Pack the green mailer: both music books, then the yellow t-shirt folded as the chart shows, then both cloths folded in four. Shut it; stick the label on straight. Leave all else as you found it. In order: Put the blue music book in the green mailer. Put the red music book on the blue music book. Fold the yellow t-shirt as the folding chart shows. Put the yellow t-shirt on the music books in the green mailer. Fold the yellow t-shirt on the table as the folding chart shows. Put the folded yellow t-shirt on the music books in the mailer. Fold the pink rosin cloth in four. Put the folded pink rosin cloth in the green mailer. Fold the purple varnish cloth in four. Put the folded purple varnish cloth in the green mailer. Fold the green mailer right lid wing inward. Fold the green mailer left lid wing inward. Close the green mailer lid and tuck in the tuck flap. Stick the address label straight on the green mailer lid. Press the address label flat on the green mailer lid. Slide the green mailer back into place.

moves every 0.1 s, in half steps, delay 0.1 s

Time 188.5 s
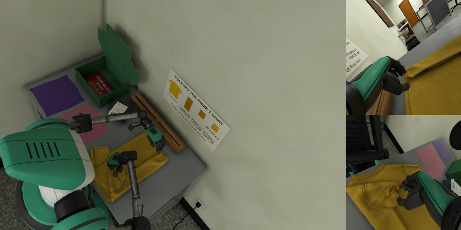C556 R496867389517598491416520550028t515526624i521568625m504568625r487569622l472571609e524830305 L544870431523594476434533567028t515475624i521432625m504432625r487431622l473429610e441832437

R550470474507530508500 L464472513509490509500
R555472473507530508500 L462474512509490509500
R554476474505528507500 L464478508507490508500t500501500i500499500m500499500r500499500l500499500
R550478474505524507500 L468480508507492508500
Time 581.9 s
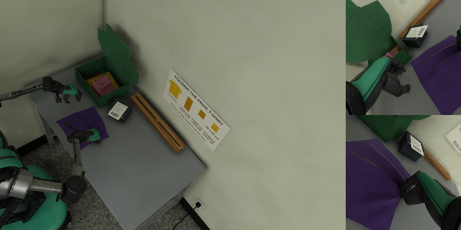C556 R452885440500600501570499572000t516546622i521557625m505555624r488552622l472553609e452811341 L420859487501600502414502448040t515481624i521426626m504426625r487426622l472423609e320843461

L508548478
L507550480500496500500
L507550482
L506546487
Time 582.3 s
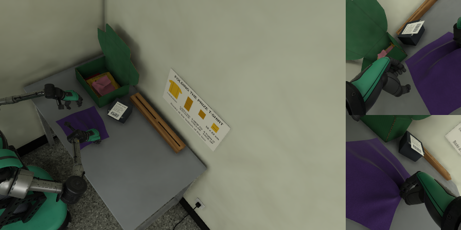C556 R452885440500600501570499572000t516546622i521557625m505555624r488552622l472553609e452811341 L422869483501600502416502446040t515481624i521426626m504426625r487426622l472423609e319845457

L505544491500498500500
L502542494
L501538496
L500532500
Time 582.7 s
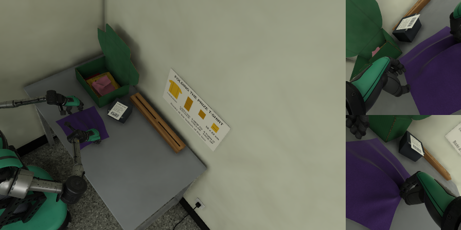C556 R452885440500600501570499572000t516546622i521557625m505555624r488552622l472553609e452811341 L423878481501600502417502445040t515481624i521426626m504426625r487426622l472423609e319847454

L500526500
L500524500
L500518500
L500512500
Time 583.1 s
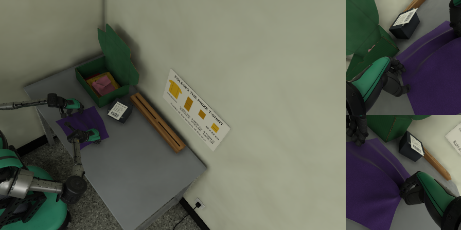C556 R452885440500600501570499572000t516546622i521557625m505555624r488552622l472553609e452811341 L423884481501600502417502445040t515481624i521426626m504426625r487426622l472423609e318847453

L500506500
hold
L498506499500500500500i500499500
Lt501500500
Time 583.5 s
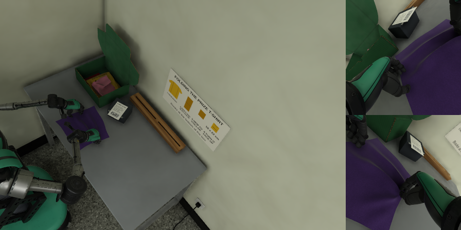C556 R452885440500600501570499572000t516546622i521557625m505555624r488552622l472553609e452811341 L423884481501600502417502445040t514481624i521426626m504426625r487426622l472423609e318847453

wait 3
Lt502500501
hold
hold
Lt502497500i500503500m500503500r501502500l500503500
L500504500t501493499i500504499m500502499r501506500l500506500
Lt502487497i500507498m500503499l500506500
Lt502484496i500508498m500504499r500505500l500505500
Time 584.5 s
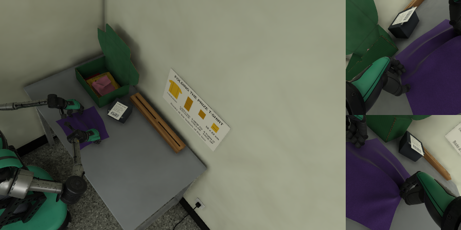C556 R452885440500600501570499572000t516546622i521557625m505555624r488552622l472553609e452811341 L423884481501600502417502445031t515475624i521430625m504428625r488431622l472428609e318847453

L499504502t501486497i500507499
L499504502t501486496i499508499m500505499r500502500l500502500
Lm500505499r500503500l500503500
L498504499t500497500m500504500r500504500l500504500
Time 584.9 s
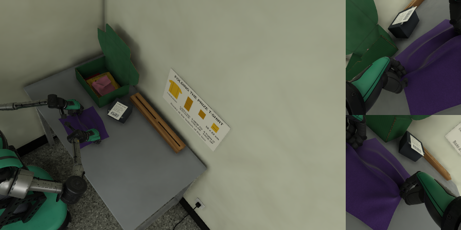C556 R452885440500600501570499572000t516546622i521557625m505555624r488552622l472553609e452811341 L423885481501600502417502445006t517457619i520439623m504434623r488434622l472432609e318847453

Lt499504503i500500501r500504500l500504500
L500504500t499507503i501498501m500500501r500503500l500503500
L500506500t499507502m500500501r500503500l500503500
Lt500506502i500498501r500503500l500503500
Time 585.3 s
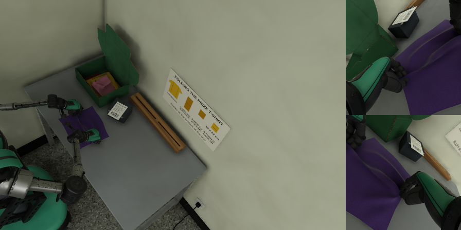C556 R452885440500600501570499572000t516546622i521557625m505555624r488552622l472553609e452811341 L423885481502600502417503445010t516463622i521440623m504436624r488438622l472436609e318847453

hold
Lt500505502i500497502m500499501r500499500l500499500
L498506499t500506502m500500501r500497500l500497500
Lt500502501m500499501r499500500l500500501
L497506500t500495499i500501500m500501500r500502500l500502500
